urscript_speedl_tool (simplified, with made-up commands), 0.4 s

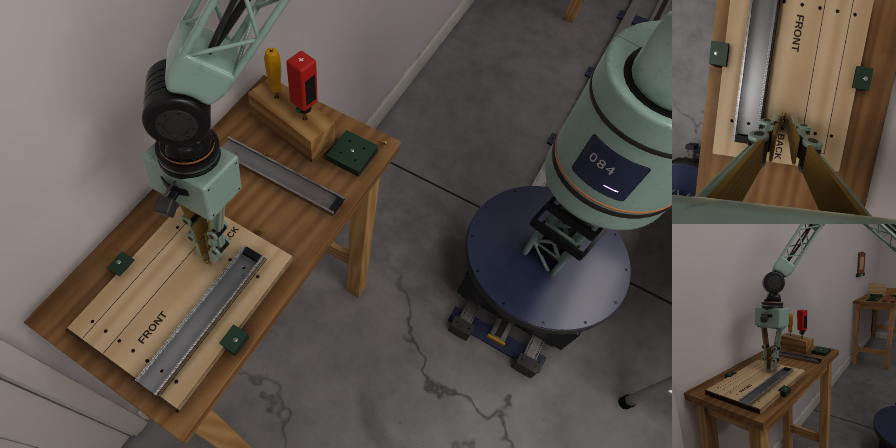R -228 856 443, -7 99 -11, -85 0 52, 17. Base. Camera 907, 0 87 50, 100 0 0

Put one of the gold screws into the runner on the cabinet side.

speedl(in_tool([0.082, -0.004, -0.008, 0.03, -0.28, -0.24]), a=5)
rq_move(230)
set_base([0.001, 0.000, 0.001])
